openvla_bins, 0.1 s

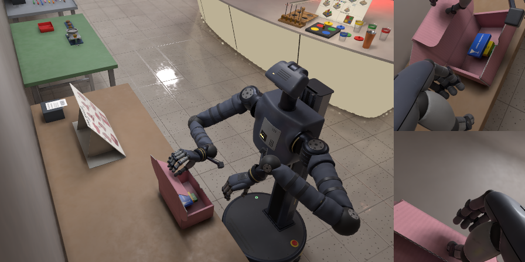R -90 170 1389, -69 66 -29, -22 -58 -78, 28, tips 14 26 124, 21 69 126, 4 69 125, -12 70 122, -27 72 109. L 158 253 1344, -2 77 63, 99 10 -9, 40, tips 15 -20 124, 21 -75 126, 4 -75 126, -12 -75 122, -27 -77 109. Base. Camera 2045, 3 -77 -64

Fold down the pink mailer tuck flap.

128 128 128 128 128 128 93 128 128 128 128 128 128 128 128 128 128 128 128 128 128 128 128 128 128 128 128 128 107 128 128 128 128 128 128 128 128 128 128 128 128 128 128 128 128 128 128
